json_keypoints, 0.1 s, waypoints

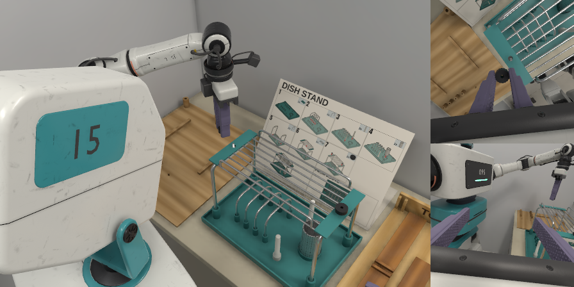R 340 -246 326, -34 94 -7, 94 34 -2, 128. L 483 313 289, 0 0 -100, -30 -95 0, 26. Base. Camera 29 -368 990, 39 62 -68, 81 -58 -7
{"right": {"points": [381.1, -358.4, 334.3, 270.6, -271.0, 327.5, 409.7, -220.7, 324.2]}, "left": {"points": [483.0, 312.9, 408.5, 475.7, 291.1, 288.5, 489.8, 335.4, 288.6]}, "base": [0.0, 0.0, 0.000]}

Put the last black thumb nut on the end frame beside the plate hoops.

{"right": {"points": [381.2, -358.4, 334.3, 270.8, -271.0, 327.6, 409.9, -220.7, 324.3]}, "left": {"points": [495.1, 285.5, 389.0, 492.7, 276.0, 268.9, 497.1, 295.7, 269.0]}, "base": [-0.4, -0.1, 0.000]}
